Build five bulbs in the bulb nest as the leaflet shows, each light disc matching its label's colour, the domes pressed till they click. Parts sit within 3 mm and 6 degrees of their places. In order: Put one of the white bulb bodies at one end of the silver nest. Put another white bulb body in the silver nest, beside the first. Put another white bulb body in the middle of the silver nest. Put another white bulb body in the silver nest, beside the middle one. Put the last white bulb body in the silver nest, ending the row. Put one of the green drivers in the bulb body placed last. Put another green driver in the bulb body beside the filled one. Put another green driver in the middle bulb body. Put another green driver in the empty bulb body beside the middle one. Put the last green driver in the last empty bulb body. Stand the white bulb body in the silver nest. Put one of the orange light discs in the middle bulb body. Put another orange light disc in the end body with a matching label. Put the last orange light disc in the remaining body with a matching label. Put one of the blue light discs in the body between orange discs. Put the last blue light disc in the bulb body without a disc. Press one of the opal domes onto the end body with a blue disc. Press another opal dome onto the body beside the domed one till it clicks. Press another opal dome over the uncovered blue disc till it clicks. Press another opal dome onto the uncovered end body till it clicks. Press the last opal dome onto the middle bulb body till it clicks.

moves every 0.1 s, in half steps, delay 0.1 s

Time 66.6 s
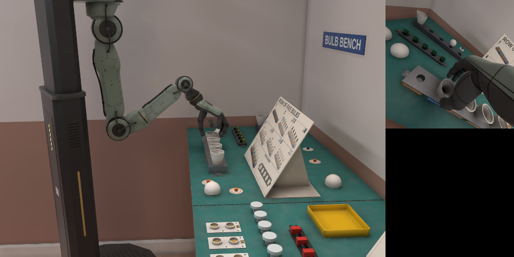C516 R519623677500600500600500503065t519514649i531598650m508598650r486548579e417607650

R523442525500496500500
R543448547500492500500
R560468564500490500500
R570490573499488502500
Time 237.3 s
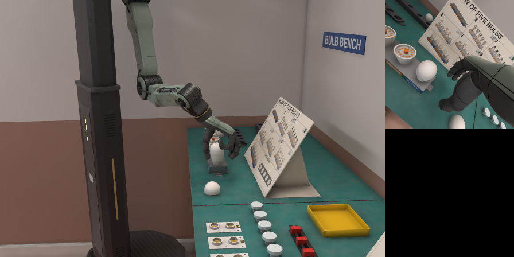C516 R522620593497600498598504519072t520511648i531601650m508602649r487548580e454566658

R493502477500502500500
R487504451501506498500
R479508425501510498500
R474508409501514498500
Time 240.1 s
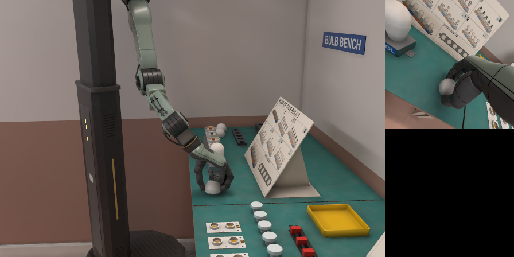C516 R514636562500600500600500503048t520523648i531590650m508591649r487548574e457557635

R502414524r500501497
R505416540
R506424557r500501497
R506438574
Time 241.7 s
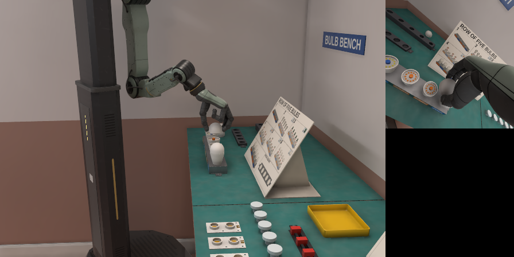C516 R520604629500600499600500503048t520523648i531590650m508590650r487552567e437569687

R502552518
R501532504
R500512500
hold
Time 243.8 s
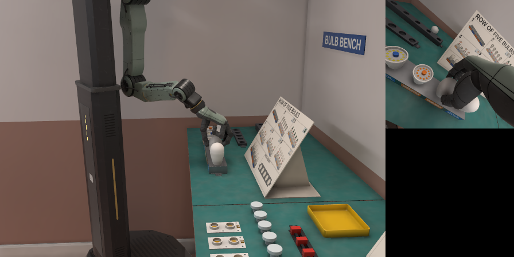C516 R521621635501600500600499503046t519523648i531589650m508588648r487552568e432569691

R499504502
R499498502
R497494503
R497494501t502531493m500487497r500500499
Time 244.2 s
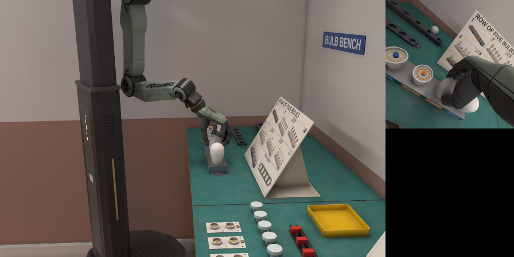C516 R521621635501600500600499503046t520523648i531589650m508588648r487552568e432569691

R500494500
hold
hold
hold
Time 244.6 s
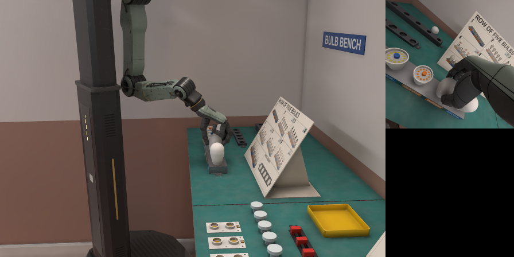C516 R521620635500600500600500503046t519524649i531589650m508589649r487552567e431569692

R500502500t503532491i499483496m500485496
R500506500
R500506500
R500504500t503525494i498487497m500488497
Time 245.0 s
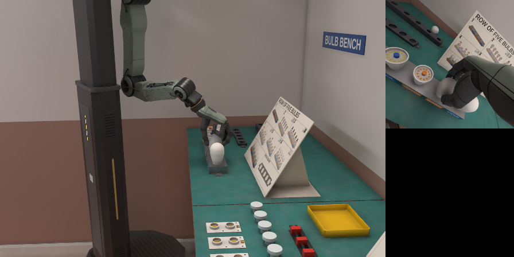C516 R521621635500600500600500503046t519524649i532589650m508589649r487552567e431569691

Rt501509499i499496500m500496500
R499502502t501500500i500501500m500501500
Rt500499500
Ri500501500m500501500
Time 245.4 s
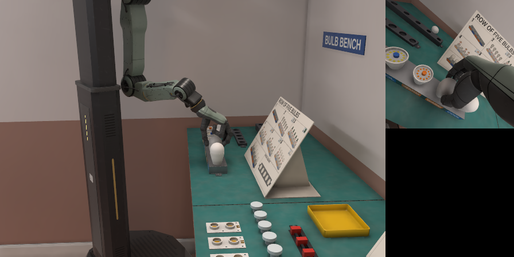C516 R521621635500600500600500503050t519521649i531590650m508590649r487552567e431569691

Ri500501500m500501500
Rt500498500i500503500m500503500
Rt500493500i500507500m500507500r500498504
Rt501490500i499507500m500510501r500497507
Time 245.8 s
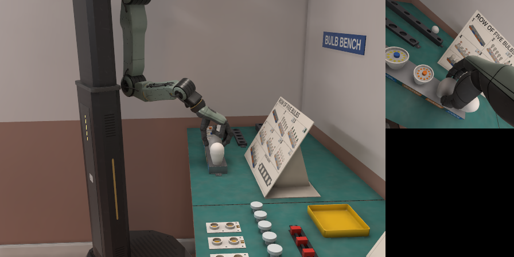C516 R521621635500600500600500503053t519520649i532593650m508592649r487552567e431569692

Rt501494500m500506501r500497509
Rt501498500m500502500r500499507
Rt500501500m500499500r500500505
Rr500500503
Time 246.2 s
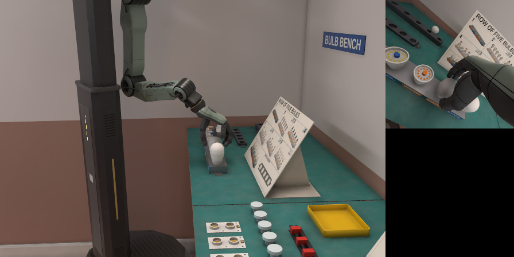C516 R521621635500600500600500503067t519513649i531599650m508599650r487549577e431569692

Rm500499500r500500502
hold
Rr500500501
hold
R500496500t500498500i500502500m500502500
R500476500t500497500i500503500m500503500
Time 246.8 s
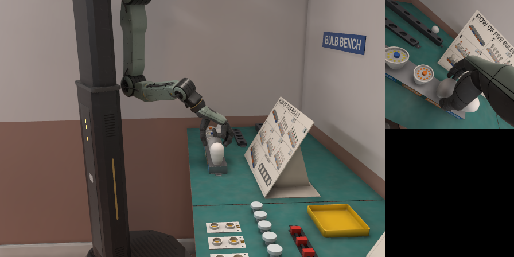C516 R521621635500600500600500503066t519513649i531599650m508599650r487549580e431569692

R503454503
R514448520
R529458539
R547482560
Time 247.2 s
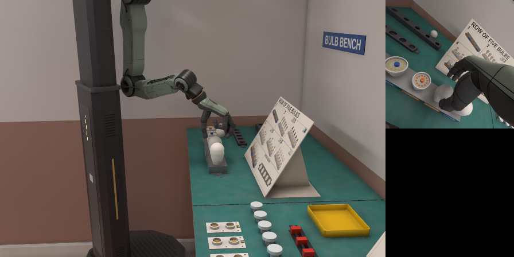C516 R523612638500600500600500503071t519511649i531601650m508601650r487549580e431569691

R562502572500500500500
R572510575
R579512573
R584512569
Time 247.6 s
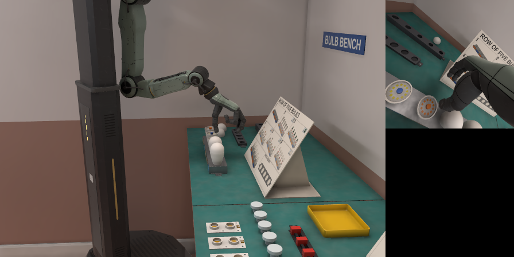C516 R537612654499600499600501503072t519511649i531601650m508601650r487549580e431569687

R586514565
R589512560
R593512555
R597512550
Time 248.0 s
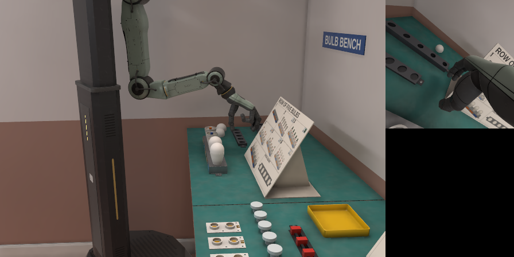C516 R556615668499600499600501503072t519511649i531601650m508601650r487549580e442570681

R598514546
R599512544
R599512544
R600512542
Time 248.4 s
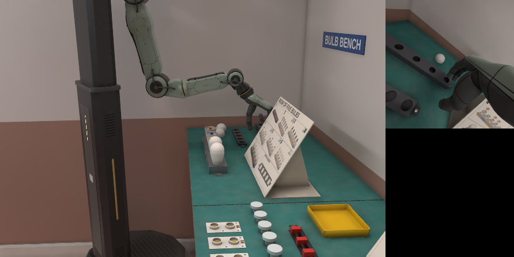C516 R578618678499600499600501503072t519511649i531602650m508601650r487549580e460568680

R600512541
R600510541
R598510542
R591510537
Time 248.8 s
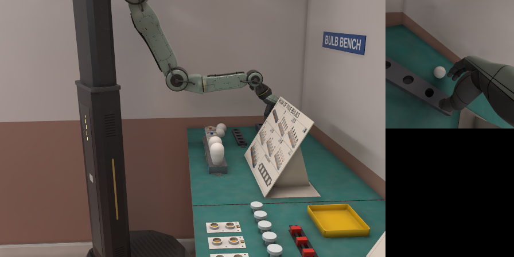C516 R600620688499600500600501503072t519511649i531602650m508601650r487549580e481561681

R582510532
R569512528
R549522519
R528526510
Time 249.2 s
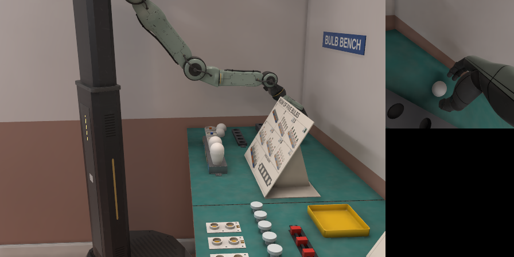C516 R616623695499600500600501503072t519511649i531602650m508601650r487549580e501550685

R510516501
hold
R499500497
hold
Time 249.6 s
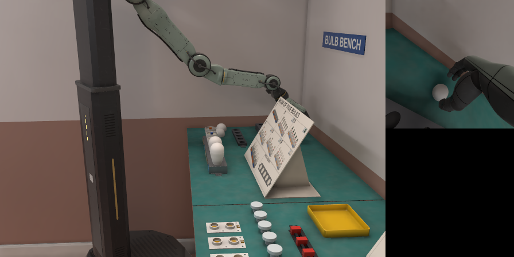C516 R619626696500600500600500503072t519511649i531602650m508601650r487549580e506546685

R500508500
R500524500
R500538500
R500544500
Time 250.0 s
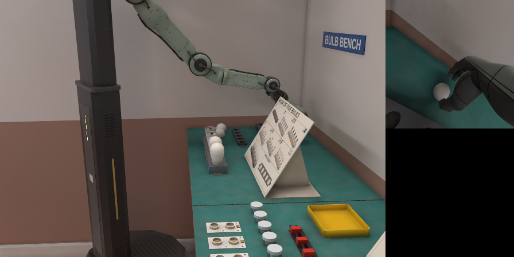C516 R619630696500600500600500503072t519511649i531602650m508601650r487549580e507546685

R500540500t500503500i500497500m500497500
R500530500t500507500i500494500m500494500
R500518500t500510500i500491500m500491500
Rt500511500i500490500m500489500
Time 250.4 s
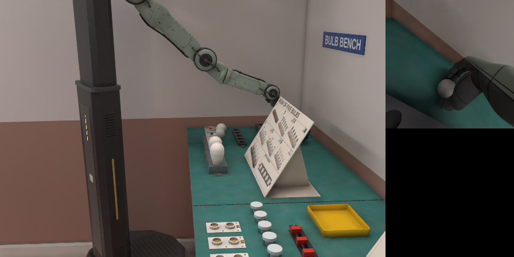C516 R619638696500600500600500503063t519515649i531597650m508597650r487549580e512540686

Rt500510500i500489500m500489500
Rt500500499i500499500m500499500
Rt500504499i500499499m500499499r500500498
Rt501510498i499498499m500498498r500500496
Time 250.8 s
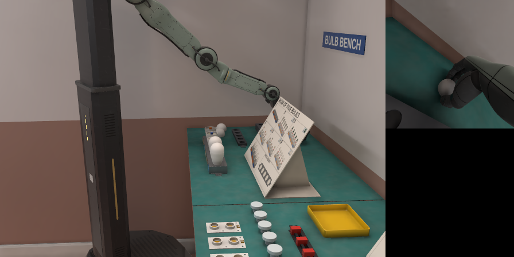C516 R619638696500600500600500503051t519520649i531590650m508590650r487549580e513540686

Rt501512498i499495499m500495498
R500494500t501512499i499494500m500494499r500500496
R498478499i500493499m500493499r500500497
R496462501500498500500r500500497
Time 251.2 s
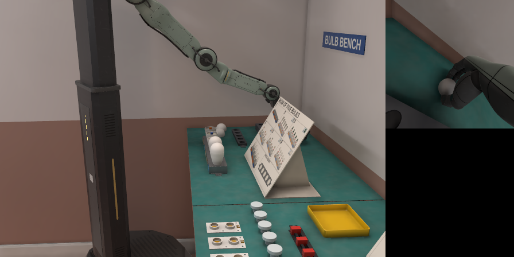C516 R619637696500600500600500503048t520523648i530590650m508590649r487549575e513540686

R485460499500496500500r500501497
R470464494500494500500t501512498r500501497
R461470491500494500500
R456472491500492500500r500501497
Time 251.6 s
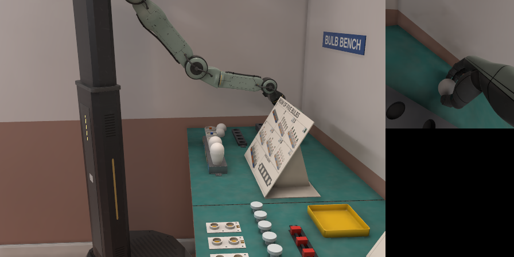C516 R614629695501600500600499506048t520522649i531589650m508589649r487550571e502549685

R443476489499490502500
R427484486501488503500
R415488484502486501500r500501498
R407486483499484502500
